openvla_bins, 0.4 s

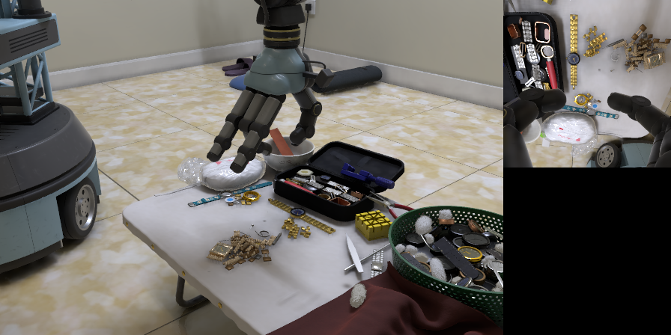R 52 -36 896, 2 92 40, -76 27 -59, 49, tips 0 -37 159, 30 122 159, 0 35 162, -30 123 159. Camera 723, -1 -91 -41

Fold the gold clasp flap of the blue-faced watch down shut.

127 128 128 128 128 128 82 128 128 128 128 128 128 128 128 128 128 128 128
